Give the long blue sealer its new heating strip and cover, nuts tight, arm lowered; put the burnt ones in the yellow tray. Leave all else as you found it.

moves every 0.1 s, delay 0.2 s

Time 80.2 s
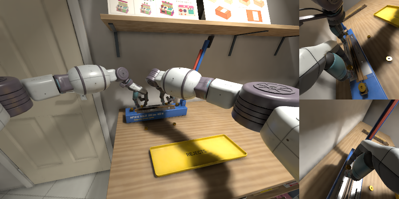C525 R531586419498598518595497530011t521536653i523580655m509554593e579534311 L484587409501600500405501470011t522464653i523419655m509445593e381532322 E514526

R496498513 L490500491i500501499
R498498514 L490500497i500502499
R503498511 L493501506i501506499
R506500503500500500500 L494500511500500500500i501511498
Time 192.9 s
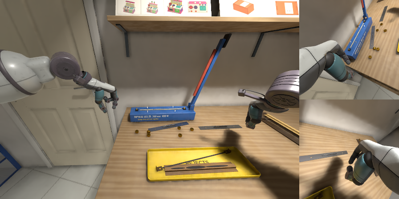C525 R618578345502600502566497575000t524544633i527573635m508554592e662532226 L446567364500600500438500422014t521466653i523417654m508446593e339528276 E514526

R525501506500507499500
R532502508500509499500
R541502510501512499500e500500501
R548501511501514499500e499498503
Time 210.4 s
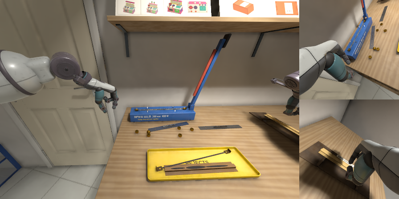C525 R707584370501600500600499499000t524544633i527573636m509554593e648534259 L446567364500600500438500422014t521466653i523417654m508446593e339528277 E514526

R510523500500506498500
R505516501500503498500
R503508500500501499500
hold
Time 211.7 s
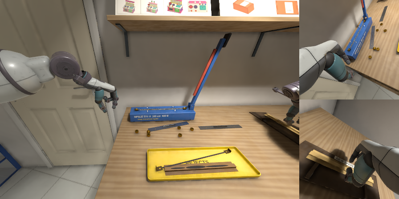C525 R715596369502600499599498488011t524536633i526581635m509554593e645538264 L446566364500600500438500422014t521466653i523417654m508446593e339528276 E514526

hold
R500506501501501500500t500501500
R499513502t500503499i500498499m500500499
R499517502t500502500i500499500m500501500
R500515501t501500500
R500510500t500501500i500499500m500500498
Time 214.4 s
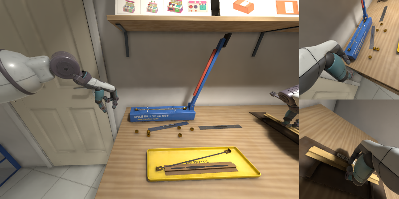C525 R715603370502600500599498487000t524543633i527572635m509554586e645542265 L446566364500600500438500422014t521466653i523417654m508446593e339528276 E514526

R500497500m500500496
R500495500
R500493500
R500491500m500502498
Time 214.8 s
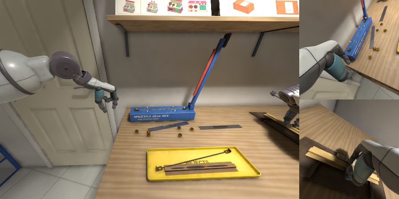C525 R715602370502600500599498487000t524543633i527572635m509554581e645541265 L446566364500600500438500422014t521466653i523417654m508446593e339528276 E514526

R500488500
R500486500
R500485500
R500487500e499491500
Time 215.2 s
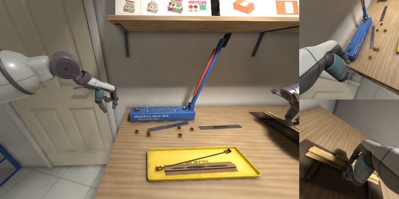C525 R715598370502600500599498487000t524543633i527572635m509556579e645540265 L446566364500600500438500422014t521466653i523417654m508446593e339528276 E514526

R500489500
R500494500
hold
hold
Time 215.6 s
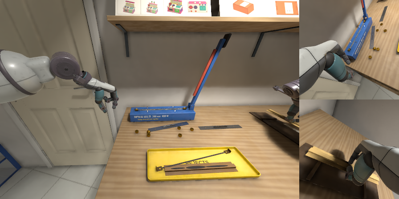C525 R715593370502600500599498487000t524543633i527572635m509556579e645537265 L446567364500600500438500422014t521466653i523417654m508446593e339528277 E514526

R500500500
R499499500
R497493500500498500500
R495487500500494500500
R491480499500491500500
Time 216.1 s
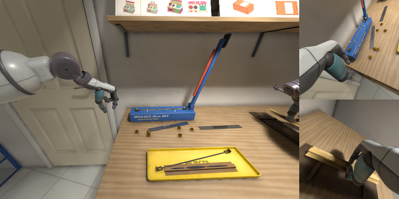C525 R714593370502600500599498487000t524543633i527572635m509556579e645537264 L446567364500600500438500422014t521466653i523417654m508446593e339528276 E514526

R487476499500488500500
R479475499500484501500
R471478499500482501500e515488470
R462486499500481501500
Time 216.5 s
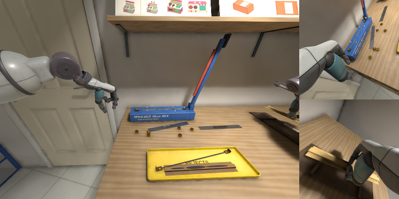C525 R710584370502600500600498502000t524543633i527572635m509556579e650533256 L446567364500600500438500422014t521466653i523417654m508446593e339528276 E514526

R456494500500480501500
R453500499500480501500
R452500500500480501500e510499478
R452501499500480501500
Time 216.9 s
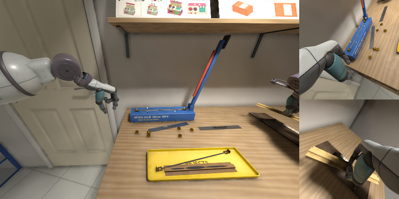C525 R693580370502600501595497530000t524543633i527572635m509556579e656533244 L446568364500600500438500422014t521466653i523417654m508446593e339529277 E514526

R451500499500480501500
R452499499500481501500
R451500500500481502500e504500489
R452501499500480502500e504499489
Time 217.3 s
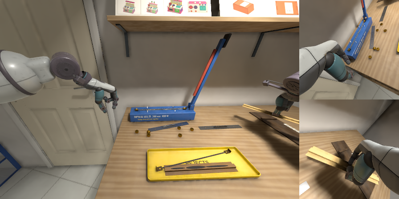C525 R673579369503600502583497556000t524543633i527572635m509556579e659532236 L446567364500600500438500422014t521466653i523417654m508446593e339528276 E514526

R451501499500480501500e503500491
R451501499499480501500e502503494
R452500500499480501500e501502497
R452501500500480501500e500500500
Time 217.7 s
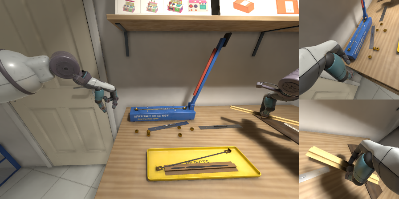C525 R652578368502600502563497577000t524543633i527572635m509556579e660531233 L446566363500600500438500422014t521466653i523417654m508446593e339528276 E514526

R452501500500480501500
R452500499500480501500
R451501500500480502500e498499506
R448501501500482502500
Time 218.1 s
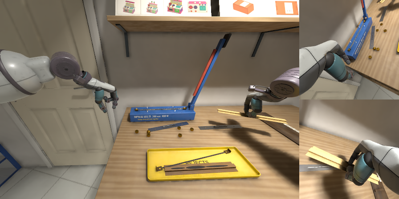C525 R632579368502600502538497592000t524543633i527572635m509556579e660533233 L446566364500600500438500422014t521466653i523417654m508446593e339528277 E514526

R446500501500483501500
R444500502500486500500
R443501504499490501500e491496523
R443501505499494501500e488492527
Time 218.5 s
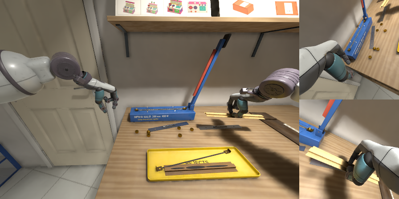C525 R610578368501600503513497599000t524543633i527572635m509556579e659533238 L446567364500600500438500422014t521466653i523417654m508446593e339528277 E514526

R444499506e486495530
R444499506e484495532
R444500506e482493533
R444500507e480493534
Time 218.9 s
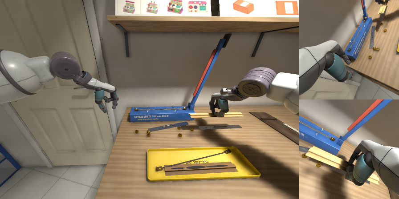C525 R583579370501600502506498600000t524543633i527572635m509556579e653530251 L446567364500600500438500422014t521466653i523417654m508446593e339528277 E514526

R444500507e478496535
R443500507e475494536
R443499506e474495535
R444500506e471494535
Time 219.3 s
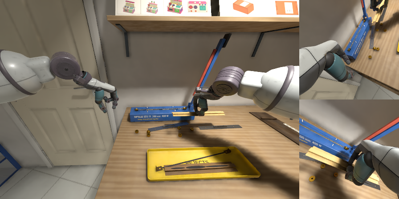C525 R562578372500600502506498600000t524543633i527572635m509556579e643527266 L446566364500600500438500422014t521466653i523417654m508446593e339528276 E514526

R445499507e470495534
R445499510e464494536
R447502515500499500500e463497535
R456497529e460497534
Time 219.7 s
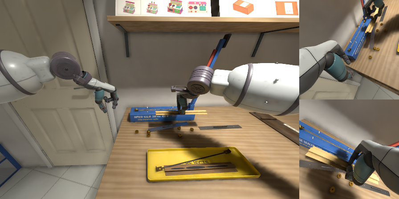C525 R538578375500600502506498600000t524543633i527572635m509556579e629525281 L446566364500600500438500422014t521466653i523417654m508446593e339528277 E514526

R468502539e462503531
R480500546e465502526
R488503545e470504521
R494507537
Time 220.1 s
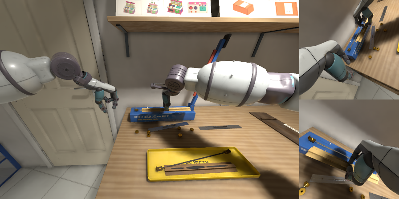C525 R521578388500600502505498600000t524543633i527572635m509556579e613525294 L446567364500600500438500422014t521466653i523417654m508446593e339528277 E514526

R497514525
R499514515
R501511508
R501507503
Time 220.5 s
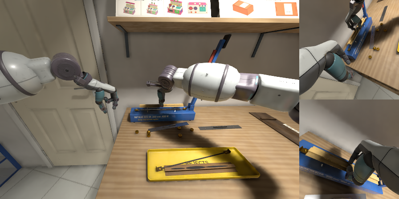C525 R518583402500600501505499600000t524543633i527572635m509556579e606529300 L446567364500600500438500422014t521466653i523417654m508446593e339528277 E514526

R500502500
R500500499501500500500
hold
hold
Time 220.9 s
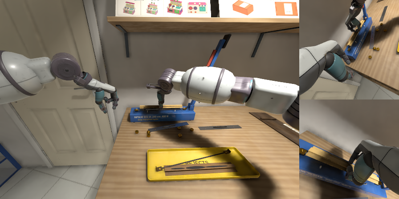C525 R518585403500600502505498600000t524543633i527572635m509556579e606530300 L446567364500600500438500422014t521466653i523417654m508446593e339529277 E514526

hold
R500502500
R499503499499501499500
R499505499
R499505500
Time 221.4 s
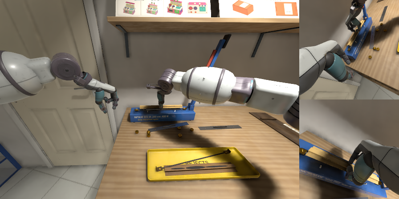C525 R518586403500600503505497600000t524543633i527572635m509556579e605530300 L446567364500600500438500422014t521466653i523417654m508446593e339529277 E514526

R500505500499500500500
R500505500t502507497
R500505499
R499505499
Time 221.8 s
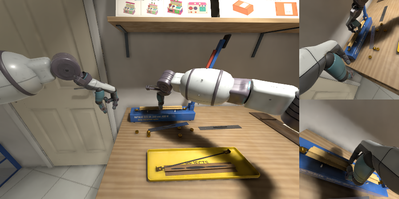C525 R518587403501600501506499600000t524543633i527572635m509556579e605531300 L446567364500600500438500422014t521466653i523417654m508446593e339529277 E514526

R500505500e499499501
R500505500
R500505500
R500500500 L500500500
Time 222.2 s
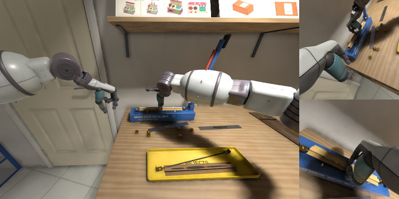C525 R518589403501600501506499600000t524543634i527572635m509556579e605531300 L446567364500600500438500422014t521466653i523417654m508446593e339529277 E514526

hold
hold
hold
hold
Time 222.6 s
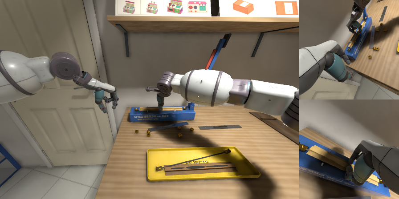C525 R518589402501600501506499600000t524543634i527572635m509556579e605531300 L446567364500600500438500422014t521466653i523417654m508446593e339528276 E514526

hold
R500499500
R500497500
R500494500
R500492500
R500491500
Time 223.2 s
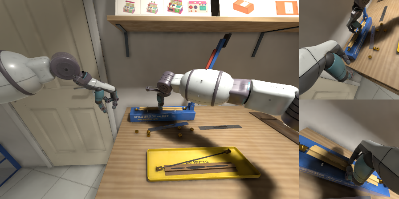C525 R518588402501600501506499600000t524543634i527572635m509556579e605530300 L446567364500600500438500422014t521466653i523417654m508446593e339528276 E514526

R500492500
R500495500
hold
hold
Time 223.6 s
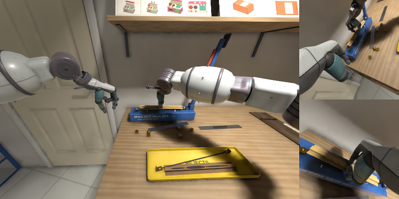C525 R518585402501600501506499600000t525543634i527572635m509556579e605529300 L446567364500600500438500422014t521466653i523417654m508446593e339528276 E514526

hold
R500501500500499499500
hold
R499501501499498500500
R500501501499498500500
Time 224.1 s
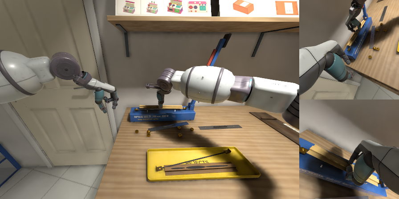C525 R518585402502600501505499600000t525543634i527572635m509556579e605529300 L446567364500600500438500422014t521466653i523417654m508446593e339528276 E514526

R500502500
R500501500499499499500
R500501500499498499500
R500501500
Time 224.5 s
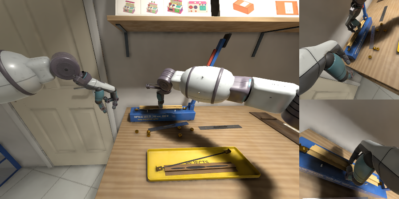C525 R518586403502600500503500600000t525543634i527572635m509556579e604529300 L446567364500600500438500422014t521466653i523417654m508446593e339528276 E514526

R500503500499499500500
R500504500
R500505500
R501505500
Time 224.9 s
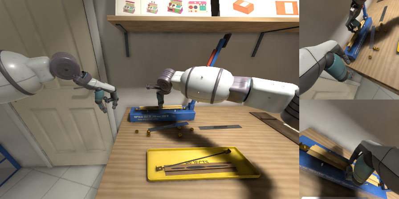C525 R518587403503600499501501600000t525543634i527572635m509556579e604530301 L446567364500600500438500422014t521466653i523417654m508446593e339528276 E514526

R500505500
R500506500
R500506500
R500505500e500499500
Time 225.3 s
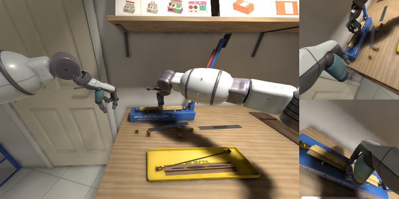C525 R518589403503600499501501600000t525543634i527572635m509556579e604531301 L446567364500600500438500422014t521466653i523417654m508446593e339528276 E514526

R500504500
R500503500
hold
hold
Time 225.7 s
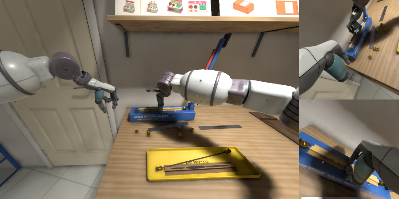C525 R518591402503600499501501600000t525543634i527572635m509556579e604531301 L446567364500600500438500422014t521466653i523417654m508446593e339528276 E514526

hold
Rt501504498i501497498
Rt500500499i500499500
Rt500499500i500501500
hold
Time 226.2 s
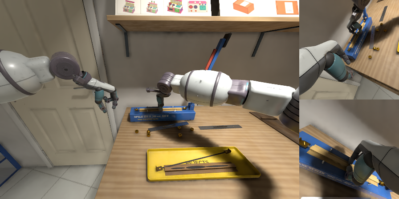C525 R518591402503600499501501600000t525543634i527572635m509556579e604531301 L446566364500600500438500422014t521466653i523417654m508446593e339528276 E514526

Rt500498500i500502500
Rt500497500i500505500m500499506
Rm500500507
Rm500500507
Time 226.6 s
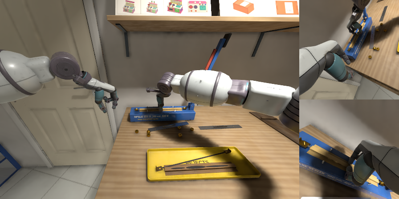C525 R518591402503600499501501600003t525541633i527573635m509556579e604531301 L446566364500600500438500422014t521466653i523417654m508446593e339528276 E514526

Rm500500507
Ri499500500m500499506
Rm500499505
hold
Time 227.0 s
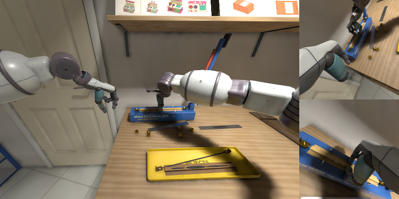C525 R518591402503600499501501600006t524539633i527577635m509555589e604531301 L446566364500600500438500422014t521466653i523417654m508446593e339528276 E514526

hold
R500493500 L503501501499502500500t500502500i499499500
R500485499 L506503501498504499500
R503476496 L510505502497507499500
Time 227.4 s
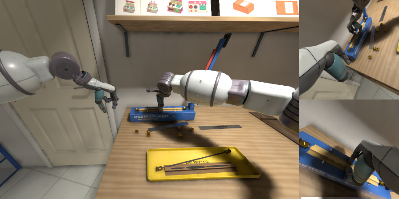C525 R518590402503600499501501600006t524539633i526577635m509554592e604531301 L446567364500600499437499422014t521466653i523417654m508446593e339528277 E514526

R507473490501500500500e510484492 L513507502497509499500
R516479477 L517508502496512498500
R524490464501501500500 L519509502495514498500
R531497459 L521510503494514498500
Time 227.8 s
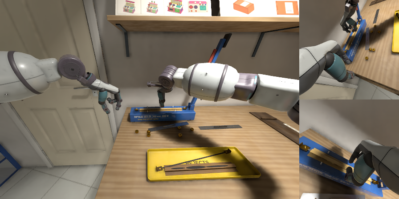C525 R521580398503600500501500600006t525539633i526577635m509554592e609526297 L452570364501600495427497432016t521468653i523416654m508446593e342526282 E514526

R534499460500501501500e540498469 L522510504494514498500
R539500466500501501500e540498466 L522510504495515498500e517499524
R544500473e538501465 L521511504495515498500e519500525
R549502483500501500500e535505466 L521512503494515498500e520500525
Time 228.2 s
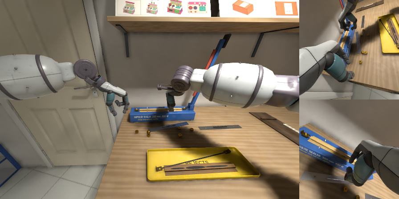C525 R535580382502600502502498600006t525539633i526577635m509554592e626526284 L461574365502599486414494449016t521468653i523416654m508446593e348525291 E514526

R552500492e531505467 L522510504494515498500e522500526
R553501497e527505469 L521511503494514498500
R553501499500500500500e525505469 L521512503494514498500
R553501500501501501500e522506471 L521512503494515498500
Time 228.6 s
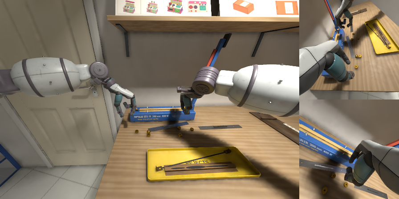C525 R556579377502600503503497600006t525539633i526577635m509554592e640527270 L470578366500597477405493470016t521468653i523416654m508446593e357525302 E514526

R553500500e521505470 L522513503494515498500
R553500500501501500500e519505471 L522514503495514498500
R553498500e517504472 L522514503495514498500
R552503499501501500500e516508473 L521518502494515498500
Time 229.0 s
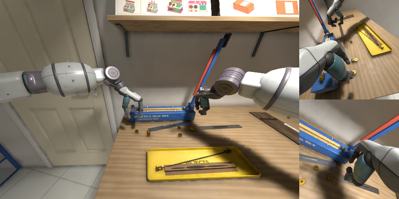C526 R579579377501600504504496600006t525539633i526577635m509554592e649530257 L479583367498595470400495492016t521468653i523416654m508446593e369527313 E514526

R552503501e514508475 L521516504494515498500
R548514500501501500500e512508477 L522517504495515498500
R543524500501501500500 L522517503495514499500
R533533499501501500500 L521516502495514499500
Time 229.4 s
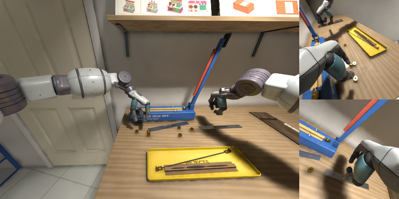C525 R601582377501600505505495600006t525539633i526577635m509554592e655533247 L487590368493593463401498514016t521468653i523416654m508446593e382531323 E514526

R523538499501501500500 L518516502495513499500
R515534500 L515512502496510499500
R510527500 L512510501497508499500
R506518499501500500500e501505498 L508506500498506499500
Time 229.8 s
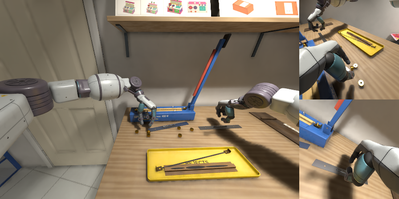C525 R612596377501600506506494600006t525539633i526577635m509554592e657540242 L495597369487590458405502532016t521468653i523416654m508446593e396536331 E514526

R504511499 L505504500499504500500
R502505500
R501502500 L500500501500500500500
hold
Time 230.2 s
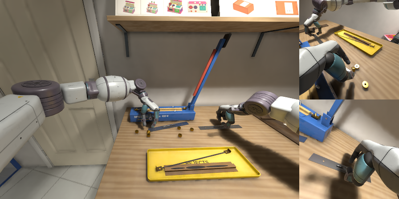C525 R614602377501600507506493600006t525539633i526577635m509554592e658541241 L498598369485589457408503538016t521468653i523416654m508446593e401538333 E514526

L500500500
L500501499
L500507496
L500513493
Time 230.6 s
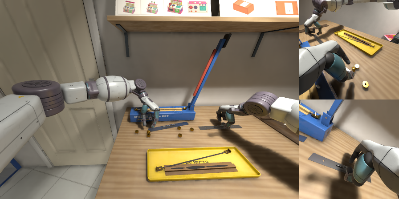C525 R614602377501600507506493600006t525539633i526577635m509554592e658541241 L498599369485589457408503538016t521468653i523416654m508446593e401538333 E514526

L499517492
L499516492
L499512494
L500507496
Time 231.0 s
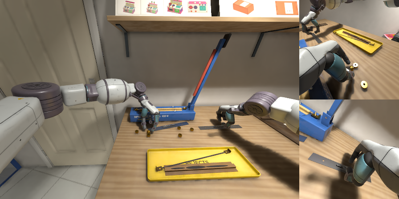C525 R614602377501600507506493600006t525539633i526577635m509554592e658541241 L497605366485589457408503538016t521468653i523416654m508446593e400540332 E514526

hold
hold
hold
Lt500496500i500502500
